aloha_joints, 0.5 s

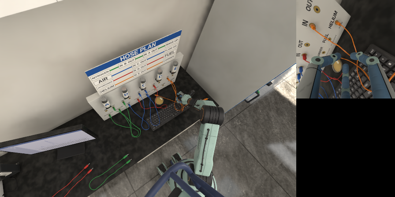R joints 43 37 108 -69 -38 -141, 518 -332 115, 77 -1 -64, -64 0 -77, 28, tips 0 -22 147, 19 11 147, -19 11 147. Torso joints 268. Base. Camera 168 242 1216, 39 -26 -89, -53 -85 1
[0.751, 0.647, 1.886, -1.212, -0.665, -2.463, 0.20, 0.000, -0.022, 0.147, 0.019, 0.011, 0.147, -0.019, 0.011, 0.147, 0.268, 0.000, 0.000, 0.000]

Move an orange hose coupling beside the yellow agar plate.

[0.802, 0.747, 1.631, -1.454, -0.658, -2.206, 0.20, 0.000, -0.022, 0.147, 0.019, 0.011, 0.147, -0.019, 0.011, 0.147, 0.268, 0.000, 0.000, 0.000]
